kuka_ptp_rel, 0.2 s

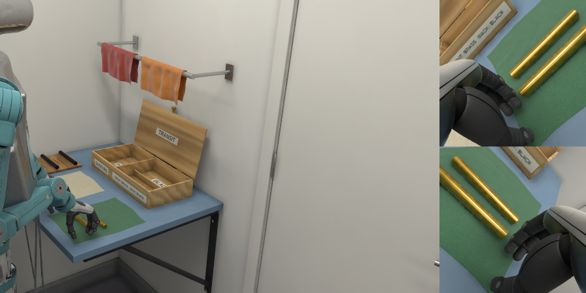R joints -14 12 -43 114 -21 -61 32, 271 -47 828, 0 0 -100, 96 27 0, 36, tips 15 22 124, 21 72 125, 4 72 125. L joints -18 25 -47 122 -32 -73 67, 236 136 829, 0 0 -100, -99 -17 0, 29, tips 15 -25 124, 21 -69 125, 4 -69 125. Torso joints 426. Base. Camera -52 -1382 1675, 49 80 -36, 87 -49 9

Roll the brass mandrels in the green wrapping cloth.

R: PTP_REL {A1 0.11, A2 -0.06, A3 0.09, A4 -0.80, A5 -0.02, A6 0.66, A7 0.19}
R: GRIP(36.0)
L: PTP_REL {A1 0.01, A2 -0.10, A3 0.02, A4 -0.91, A5 -0.17, A6 0.73, A7 0.43}
L: GRIP(35.6)
